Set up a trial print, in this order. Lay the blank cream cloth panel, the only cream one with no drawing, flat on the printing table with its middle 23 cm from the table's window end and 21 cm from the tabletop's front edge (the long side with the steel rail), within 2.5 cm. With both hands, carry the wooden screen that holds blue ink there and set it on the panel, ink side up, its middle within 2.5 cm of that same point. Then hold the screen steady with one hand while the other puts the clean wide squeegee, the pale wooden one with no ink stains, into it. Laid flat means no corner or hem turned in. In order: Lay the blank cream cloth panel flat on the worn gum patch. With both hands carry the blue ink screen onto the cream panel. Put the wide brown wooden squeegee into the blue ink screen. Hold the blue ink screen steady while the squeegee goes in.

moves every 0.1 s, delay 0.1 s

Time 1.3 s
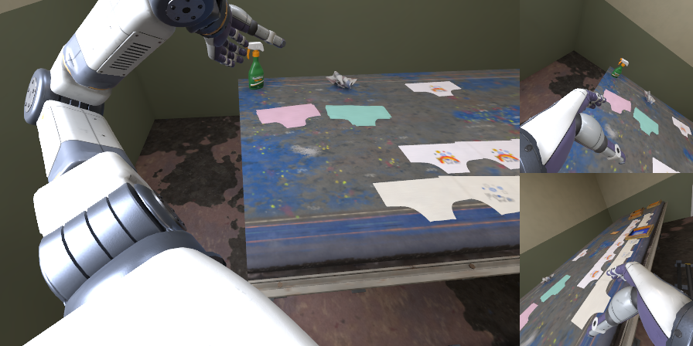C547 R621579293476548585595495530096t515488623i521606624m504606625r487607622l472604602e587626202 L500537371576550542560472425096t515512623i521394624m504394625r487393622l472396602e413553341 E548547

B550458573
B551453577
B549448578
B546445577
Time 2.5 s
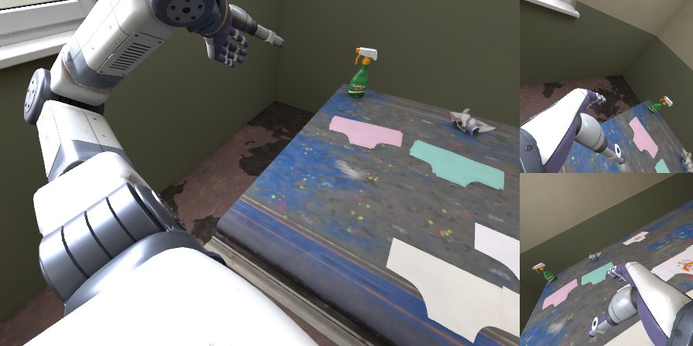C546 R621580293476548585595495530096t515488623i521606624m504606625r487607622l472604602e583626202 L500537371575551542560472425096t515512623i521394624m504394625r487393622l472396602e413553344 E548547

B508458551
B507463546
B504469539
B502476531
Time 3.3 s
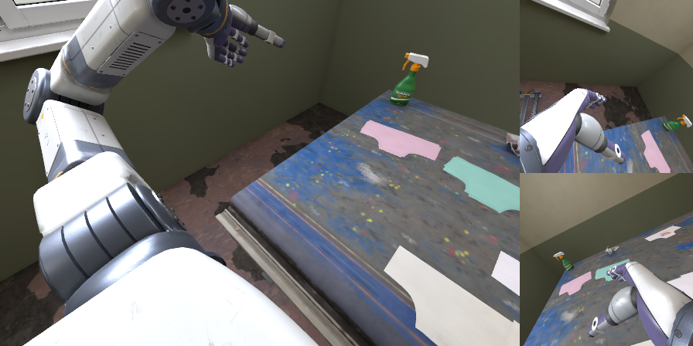C546 R621579293476548585595495530096t515488623i521606624m504606625r487607622l472604602e586626203 L500537371575550542560472425096t515512623i521394624m504394625r487393622l472396602e413553341 E548547

hold
hold
hold
hold
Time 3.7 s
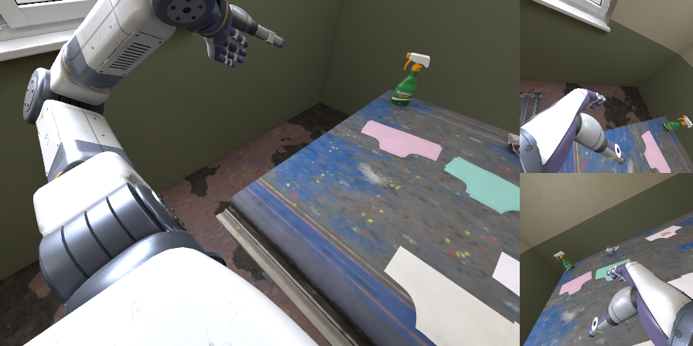C547 R621579293476548585595495530096t515488623i521606624m504606625r487607622l472604602e586626202 L500537371575551542560472425096t515512623i521394624m504394625r487393622l472396602e413553341 E548547

hold
hold
hold
E492500
E469501
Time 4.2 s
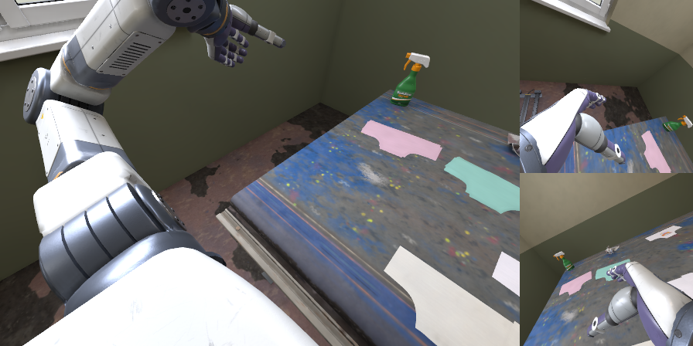C546 R620579294476548584595495530096t515488623i521606624m504606625r487607622l472604602e587626203 L499537371575551542561472426096t515512623i521394624m504394625r487393622l472396602e412553340 E548547

E437503
E404504
E381505
E372505
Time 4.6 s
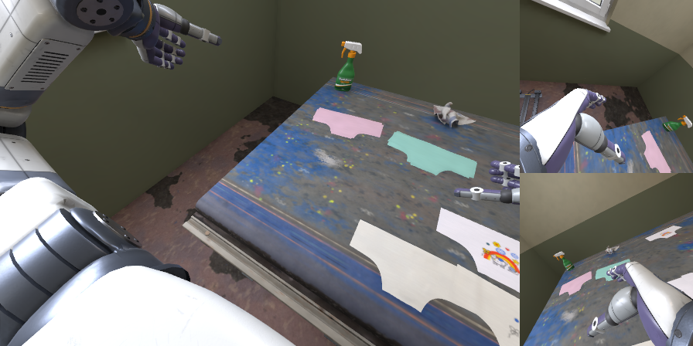C547 R591579331448548571579495561096t515488623i521606624m504606625r487607622l472604602e591626234 L452537362556551565582472451096t515512623i521394624m504394625r487393622l472396602e380552304 E528548

E381505
E404504
E440503
hold
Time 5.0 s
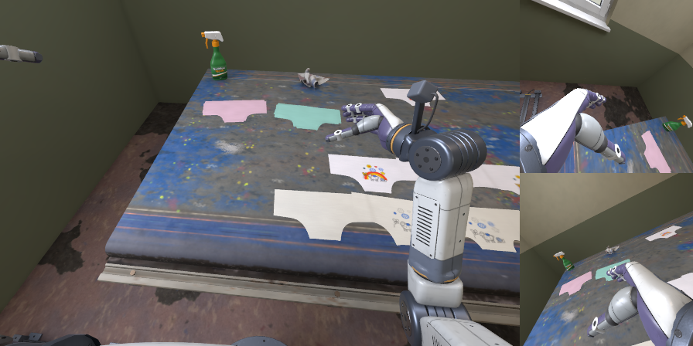C548 R539579360423548542545495589096t515488623i521606624m504606625r487607622l472604602e580626272 L400536328523551583596472491096t515512623i521394624m504394625r487393622l472396602e360552244 E502549

hold
hold
hold
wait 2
R502501499501498498500 L505504500501504499500r500502500l500501501
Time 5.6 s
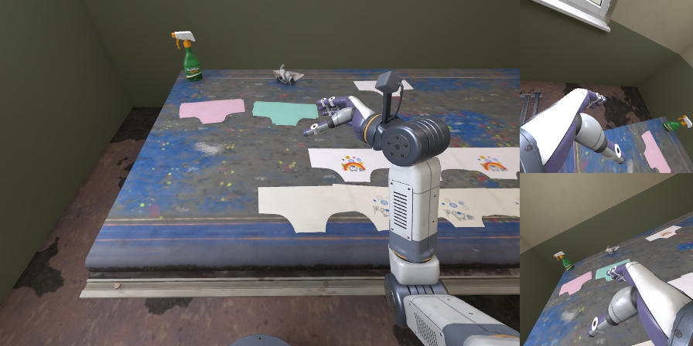C549 R534579362421548539541495591096t515488623i521606624m504606625r487607622l472604602e579626275 L396536324520550584596472495096t515512623i521394624m504394625r487393622l472396602e360552239 E500549

R505501498502496496500t500501500r500498500l500499501 L511509500501509498500t500494502i500503501m500502500r500506500l500504502
R510503496504493492500t500505502i500497501m500498500 L521517500503517497500t500496501i500504501m500505500r500505500l500503502
R514503494507489489500t500503501m500496500r500497500l500498501 L531525500504524495500t500490501i500510501m500511500r500510500l500506503
R518505493508486486500t500507502m500499500r500498500 L539532500505530494500t500488500i500513500m500512500r500512500l500506503
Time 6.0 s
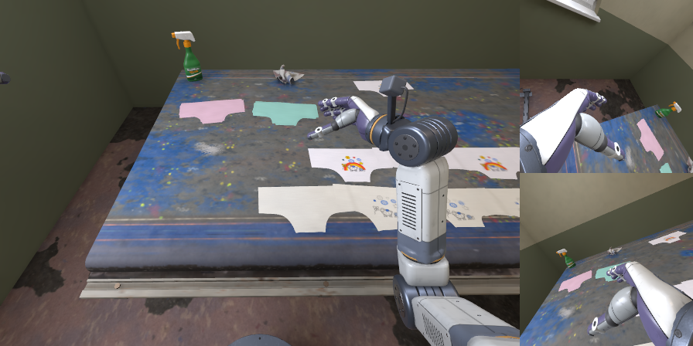C549 R537580360423554534532486594096t515491624i521604625m504605625r488604622l472603603e586624273 L405542324539546580591468474092t515506625i521400626m504399625r488400622l472400604e361569242 E500549

R519505492509485485500t500502500i500497500m500496500r500497500l500498501 L542534501505533494500t500489500i500511500m500512500r500512500l501507503
R520506492509484484500t500504501i500497501m500499500 L543535502506534494500t500489500i500511500m500512500r500512500l501507503e532574502
R519505491509484484500t500501499i500497500m500496500r500496500 L543534502506534494500t500488500i500512500m500512500r500512500l500508503
R519505491509484484500t500503500i500497500m500499500l500498501 L542532503506534497500t500487500i500511500m500512500r500512500l500516502
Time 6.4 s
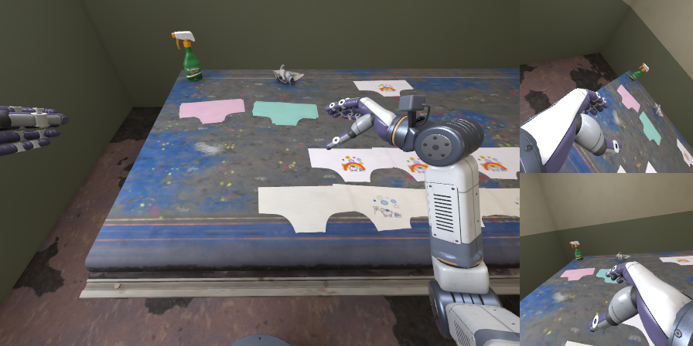C549 R546583356431568524502468595089t515496625i521599626m504601625r488600622l472601604e599619269 L426557323578535551562466429057t515489625i521418626m504417625r488418622l472410609e373598244 E500549

R519505491509484484500t500509502i500495501m500498501r500496500l500497502 L540530505507534500500t500489500i500511500m500512500r500512500
R519506491509484484500t500502500i499500500m500499500 L538528507508534503500t500491500i500505500m500510500r500505500l500510499
R519506491509484484500t500508501i500497501m500496500r500497500l500497502 L536527508509534505500t500491500i500505500m500505500r500505500l500509499
R519506491509484484500t500498498i500499499 L535524509510533507500t500497500i500506500m500505500r500505500l500504500
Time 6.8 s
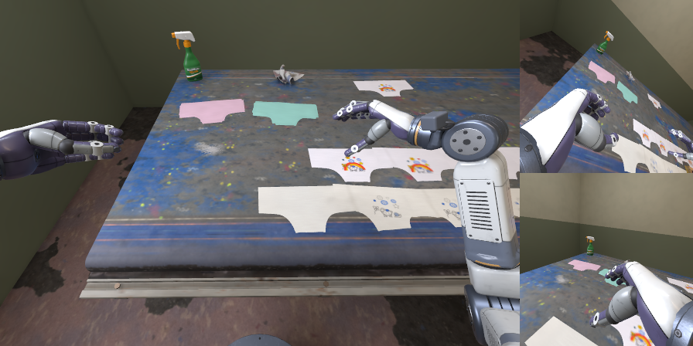C549 R553585352441578520477460589082t515501626i520597626m504599626r488597622l472598606e610614265 L440567324592534518528475407038t515479625i521425626m504427625r488426622l472425609e382610244 E500549

R519506491509484484500t500499499m500495500r500497500l501497501e515489495 L533522509510532508500t500497500m500505500l500505500
R519506491509484484500t500498499i500499499m500496500 L532521509511532510500t500496500i500506500m500505500r500505500l500504500e506499530
R519506491509484484500t500502500i500497500m500495500r500496500l500498501 L531520510512532511500t500495499i500503500m500501500r500504500l500505500e508498536
R519506491509484484500t500503500i500498500m500499500 L530518510512531511500t501485496i500507498m500503499e511496540
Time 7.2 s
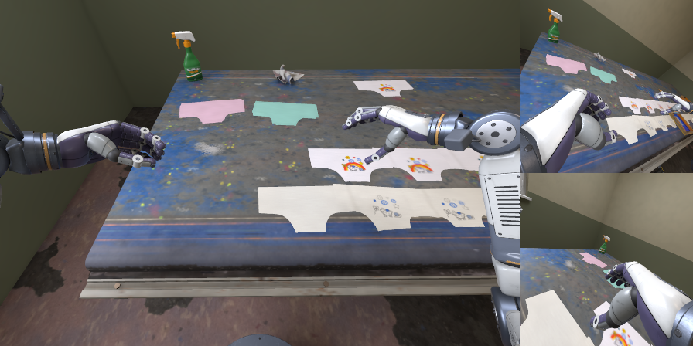C549 R563588348457588519446458573077t515501625i521594626m504593625r488593622l473592608e616609263 L455577327585548479480493402026t515473624i521432626m504432625r488433622l472432609e385610255 E500549

R518506490509484484500t500511501i500495501m500498500r500496500l499500500 L530517509513530512500t500497500i500502500m500501500r500502500l500502500e513495542
R518506490509484484500t500501500i500499500 L530517509514530512500t500495499i500504499m500503499
R518507490509484484500t500508500i500495500m500496500r500496500l500498501 L529516508514530513500t499504502i500500501m500502501r500501500
R518507490509484484500t500499499i500499499m500496500 L528515509514529513500t500499500i500501500m500501500r500501500
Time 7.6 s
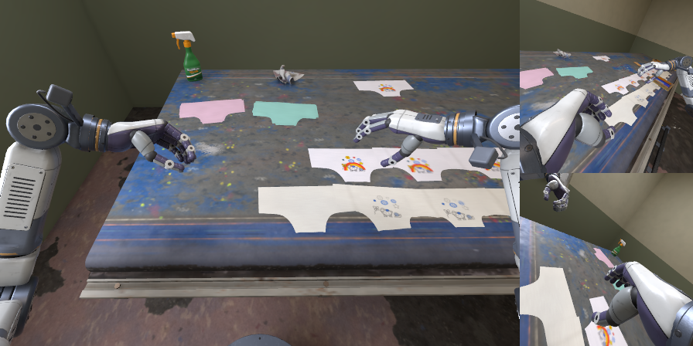C549 R570591345471593522425464555069t515507625i521591626m504591625r488590622l472592608e620604261 L464584329565564459446503416018t515468623i521436625m504434625r488434622l472433609e391608273 E500549

R518507490509484484500t500501500i500497500m500495500r500496500l500496501 L528514508515529513500t500503501m500501501
R519506489509484484500t500499500i501500500m500499500r500498500 L528514508516529513500m500501500
R519506489509484484500t500507500i500496500m500498500r500497500l500496500 L528514507516528513500
R519507489509484484500t500502500i500496500m500496500 L528514506515528513500
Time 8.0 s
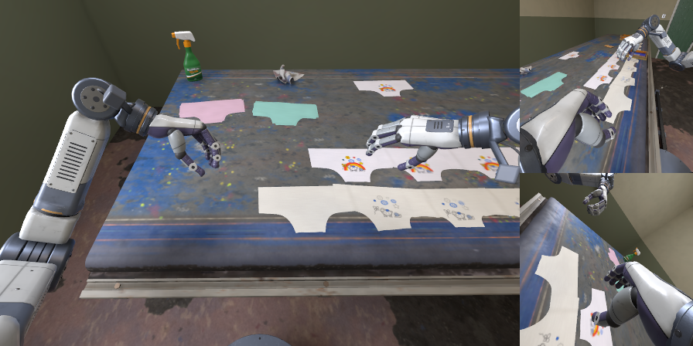C549 R578593341487594530408477532064t515509625i521588626m504588625r488586622l472587609e625600258 L475590332534582455416505446020t515471624i521436625m504436625r488435622l472433609e401603289 E500549

R518507489508484484500t500503500i500496500m500495500r500497500l500498500 L528514506516528513500
R517507490508486485500i500499500m500499500 L528514506516529513500e523477531
R515506492507487487500t500506500i500497500m500499500r500498500l500499500 L528515505516529513500e521474529
R512505494505490490500t500501500i500499500m500499500l500499500 L528517505516528513500e520471527
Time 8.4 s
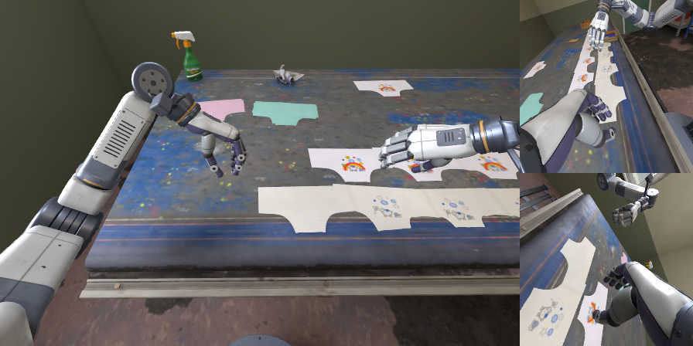C549 R585596337499592539401495511057t515512625i521584626m504584625r488583622l472585609e628597255 L485597335500594467401495484020t515471624i521436625m504436625r488435622l472433609e411594302 E500549

R507503496503494494500t500507499i500495500m500496500 L529520505516527513500e524477523
R503501498502497497500t500497500i500499500m500498500 L530525505516526512500
L531532504516523511500
Rt500496500 L527538504513513506500
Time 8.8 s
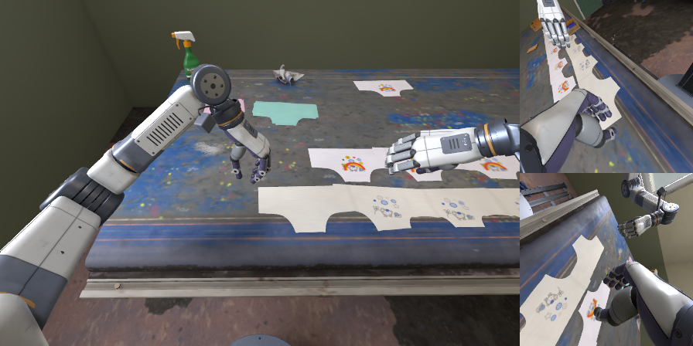C549 R587597336502590543400500504054t515513625i521582626m504582626r488583622l472584609e628596254 L497609338474597496405475519020t515471624i521436625m504436625r488435622l472433609e422588310 E500549

R500500500 L521541503508500499500
L514542502503489493500
L509539501501483491500
L505529501500485492500
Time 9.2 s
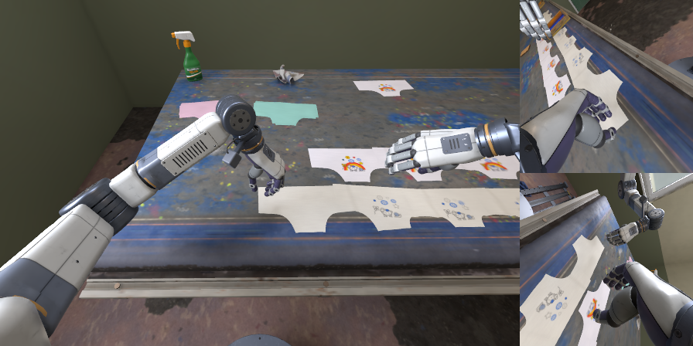C549 R587597336502591542400500505055t515512624i521582626m504582626r488583622l472584609e629596254 L503624339480598497402481507020t515471624i521436625m504436625r488435622l472433609e423597305 E500549

L503518500499490494500
L502509500
L500504500500498499500
hold
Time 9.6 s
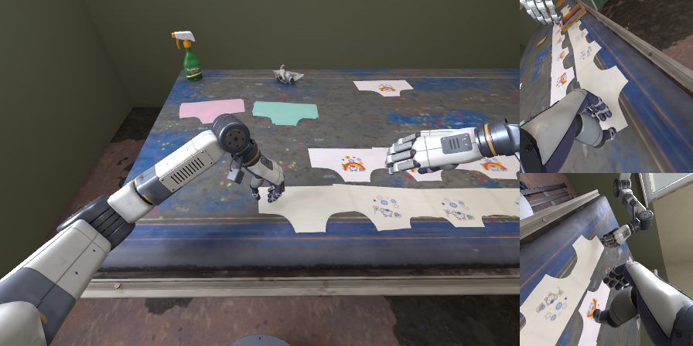C549 R587597336502591542400500505055t515512624i521582626m504582626r488583622l472584609e629596254 L504629339486599495401486498020t515471624i521436625m504436625r488435622l472433609e421601302 E500549

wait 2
L500501500
L501503500
L501506500
L501506500
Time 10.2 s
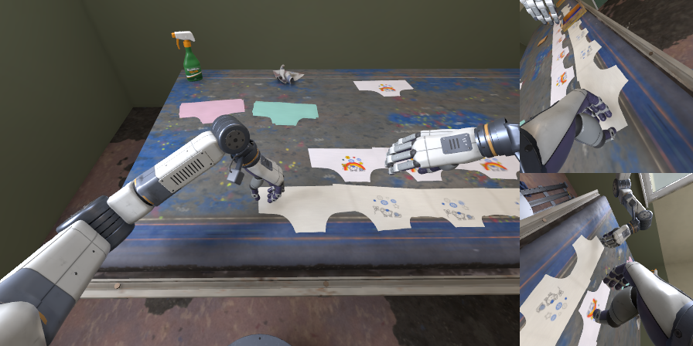C549 R587597336502591542400500505055t515512624i521582626m504582626r488583622l472584609e629596254 L504630339486599495401486498020t515471624i521436625m504436625r488435622l472433609e421601302 E500549

L500506500
L500506501
L500506501
L500506500
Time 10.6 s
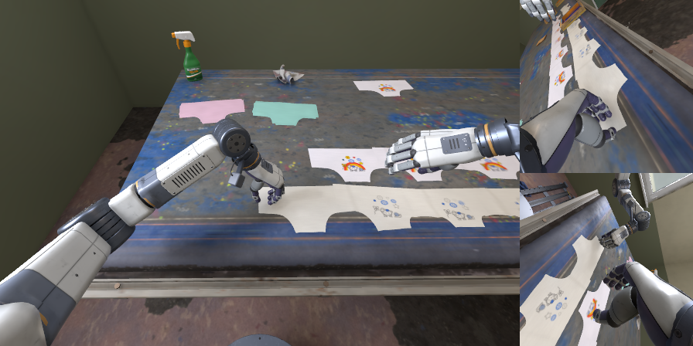C549 R587597336502591542400500505055t515512624i521582626m504582626r488583622l472584609e629596254 L504632339486599495401486498020t515471624i521436625m504436625r488435622l472433609e421602301 E500549

L500506500
L500506500500499500500
L500506500
L501506500
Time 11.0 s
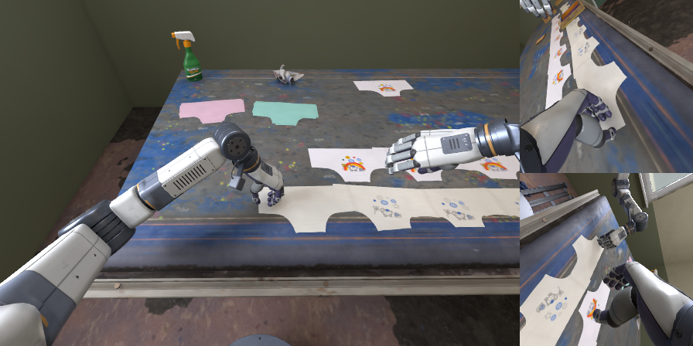C549 R587597336502591542400500505055t515512624i521582626m504582626r488583622l472584609e629596254 L504635339486599495401486497020t515471624i521436625m504436625r488435622l472433609e421603300 E500549

L501506500
L501506500
L500507500
L499500500i500499501
